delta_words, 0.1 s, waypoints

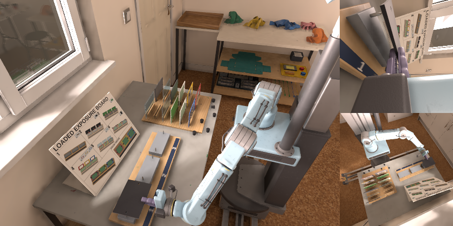R -110 843 445, -96 8 28, -8 -100 2, 4. Base. Camera 1665, -1 65 76, 100 1 0

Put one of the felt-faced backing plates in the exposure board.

R left 1 down 2 away 1 tipaway 0 close 4 B500500500
